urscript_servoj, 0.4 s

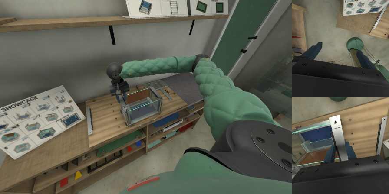R joints 83 44 -86 124 -95 92 -100, 612 -100 1078, 0 0 -100, 0 100 0, 32. L joints 24 112 -2 113 119 -102 21, 495 601 1435, 0 0 -100, 0 -100 0, 110. Torso joints 775. Base. Head -27 43. Camera 133 -34 1538, 64 -33 -69, -45 -89 0
servoj([1.4492, 0.7617, -1.5059, 2.1691, -1.6591, 1.6020, -1.7388]) # right
rq_move(181) # right
servoj([0.4159, 1.9632, -0.0347, 1.9775, 2.0691, -1.7731, 0.3689]) # left
rq_move(0) # left
set_torso([0.775])
set_base([0.000, 0.000, 0.0000])
set_head([-0.4696, 0.7560])

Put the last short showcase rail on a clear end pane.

servoj([1.4324, 0.7696, -1.5162, 2.1683, -1.6803, 1.5930, -1.7467]) # right
rq_move(254) # right
servoj([0.4163, 1.9627, -0.0361, 1.9766, 2.0680, -1.7736, 0.3678]) # left
set_base([0.000, 0.000, -0.0005])
set_head([-0.4672, 0.7554])
